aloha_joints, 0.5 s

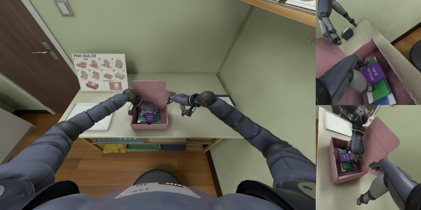R joints 34 43 -46 114 51 -59 6, 506 -109 926, 10 10 -99, 69 71 14, 96, tips 15 -12 123, 21 106 124, 4 106 125, -12 106 122, -28 105 102. L joints 48 29 -64 81 82 -61 -51, 515 55 828, 0 0 -100, -3 100 0, 53, tips 15 -12 125, 21 -80 126, 5 -80 126, -12 -81 122, -28 -77 109. Torso joints 744. Base. Head 0 52. Camera 125 0 1448, 62 0 -79, 0 -100 0
[0.836, 0.500, -1.117, 1.421, 1.428, -1.071, -0.885, 0.56, 0.015, -0.012, 0.125, 0.021, -0.080, 0.126, 0.005, -0.080, 0.126, -0.012, -0.081, 0.122, -0.028, -0.077, 0.109, 0.589, 0.749, -0.794, 1.988, 0.887, -1.021, 0.098, 1.00, 0.015, -0.012, 0.123, 0.021, 0.106, 0.124, 0.004, 0.106, 0.125, -0.012, 0.106, 0.122, -0.028, 0.105, 0.102, 0.744, 0.000, 0.000, 0.000, -0.001, 0.907]

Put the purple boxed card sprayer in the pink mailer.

[0.834, 0.500, -1.117, 1.421, 1.425, -1.068, -0.886, 0.58, 0.015, -0.010, 0.125, 0.021, -0.082, 0.125, 0.004, -0.082, 0.125, -0.012, -0.083, 0.122, -0.028, -0.079, 0.109, 0.589, 0.749, -0.794, 1.986, 0.888, -1.021, 0.097, 1.00, 0.015, -0.012, 0.123, 0.021, 0.106, 0.125, 0.004, 0.106, 0.125, -0.012, 0.107, 0.122, -0.028, 0.104, 0.102, 0.744, 0.000, 0.000, 0.000, -0.003, 0.907]
